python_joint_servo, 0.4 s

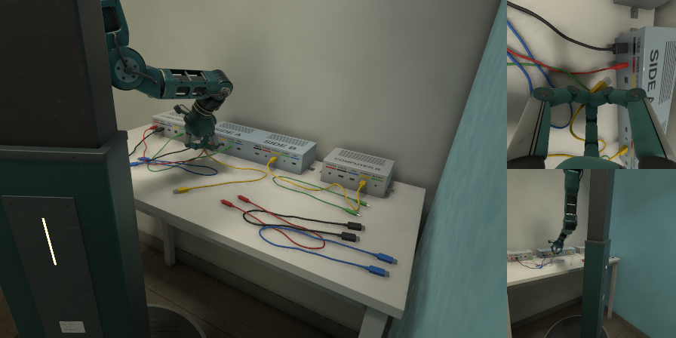R joints 54 5 80 27 -105 6, 361 -213 60, 49 -7 -87, 34 -90 27, 1, tips 0 -10 137, 5 3 134, -9 5 137. Torso joints 840. Base. Camera -635 -320 454, 90 -5 -43, -3 -100 5
arm.servo_j([0.938, 0.086, 1.395, 0.472, -1.827, 0.097])
arm.gripper.move(0.001)
arm.move_thumb(0.000, -0.010, 0.137)
arm.move_index(0.005, 0.003, 0.134)
arm.move_middle(-0.009, 0.005, 0.137)
torso.move(0.840)
base.move(0.000, 0.000, 0.000)

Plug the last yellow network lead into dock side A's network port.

arm.servo_j([0.844, 0.055, 1.335, 0.587, -1.446, 0.511])
arm.gripper.move(0.000)
arm.move_thumb(0.000, 0.001, 0.129)
arm.move_index(-0.005, -0.003, 0.126)
arm.move_middle(0.005, -0.003, 0.125)
